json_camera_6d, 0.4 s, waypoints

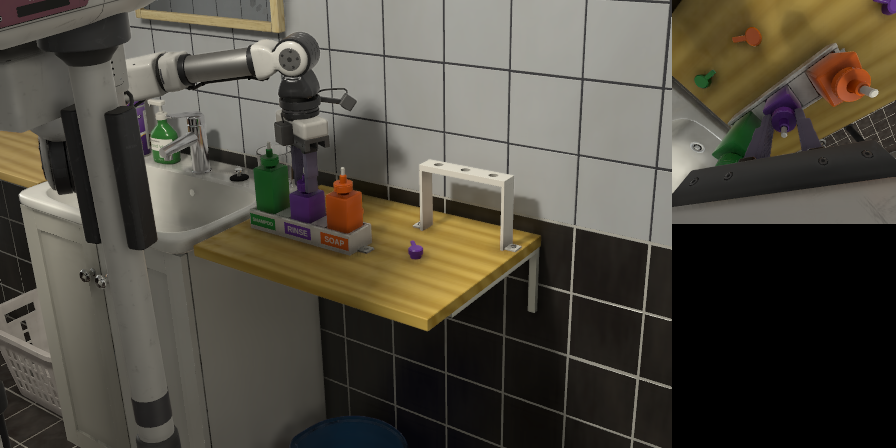R -52 -74 1587, 6 92 39, 48 32 -82, 31. Base. Camera 1363, -5 -92 -39
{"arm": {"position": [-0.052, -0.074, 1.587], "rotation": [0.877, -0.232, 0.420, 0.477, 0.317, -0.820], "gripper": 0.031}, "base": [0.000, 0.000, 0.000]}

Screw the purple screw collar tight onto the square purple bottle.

{"arm": {"position": [-0.053, -0.074, 1.588], "rotation": [0.872, -0.235, 0.428, 0.485, 0.315, -0.816], "gripper": 0.046}, "base": [0.000, 0.000, 0.000]}
